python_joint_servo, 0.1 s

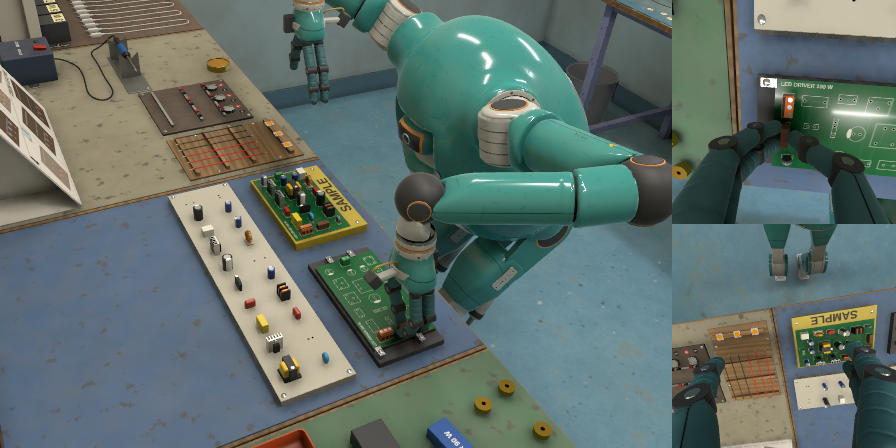R joints 145 64 -70 119 125 -98 1, 362 -86 207, 0 0 -100, 0 100 0, 126, tips 0 -75 146, 12 74 147, -12 74 147. L joints 115 120 -86 125 -79 83 -52, 374 432 37, -1 4 -100, 12 -99 -4, 6, tips 0 12 145, 12 -11 147, -12 -11 147. Torso joints 328. Base. Camera 802 1104 834, -32 -72 -61, -93 37 5
right.servo_j([2.523, 1.119, -1.225, 2.072, 2.185, -1.706, 0.016])
right.gripper.move(0.126)
right.move_thumb(0.000, -0.075, 0.146)
right.move_index(0.012, 0.074, 0.147)
right.move_middle(-0.012, 0.074, 0.147)
left.servo_j([2.000, 2.093, -1.495, 2.187, -1.374, 1.440, -0.916])
left.gripper.move(0.006)
left.move_thumb(0.000, 0.012, 0.145)
left.move_index(0.012, -0.011, 0.147)
left.move_middle(-0.012, -0.011, 0.147)
torso.move(0.328)
base.move(0.000, 0.000, 0.000)

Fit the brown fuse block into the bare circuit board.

left.servo_j([1.996, 2.092, -1.498, 2.188, -1.378, 1.433, -0.915])
left.gripper.move(0.000)
left.move_thumb(0.000, 0.009, 0.145)
left.move_index(0.012, -0.008, 0.146)
left.move_middle(-0.012, -0.008, 0.146)
